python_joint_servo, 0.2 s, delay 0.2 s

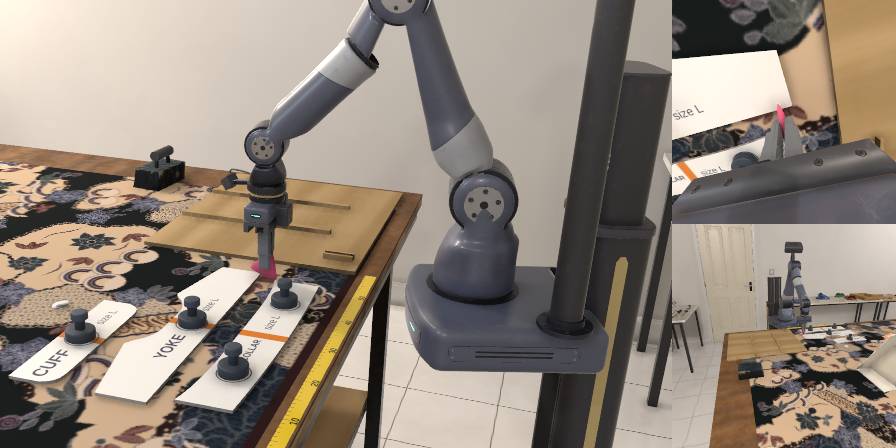R joints 9 32 104 0 44 8, 432 -62 41, 0 0 -100, -29 -96 0, 6. Torso joints 446. Base. Camera 381 1291 614, -5 -94 -35, -100 4 4
arm.servo_j([0.165, 0.550, 1.823, -0.003, 0.768, 0.132])
arm.gripper.move(0.006)
torso.move(0.446)
base.move(0.000, 0.000, 0.000)

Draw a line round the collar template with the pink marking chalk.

arm.servo_j([0.166, 0.563, 1.826, -0.004, 0.754, 0.131])
arm.gripper.move(0.005)
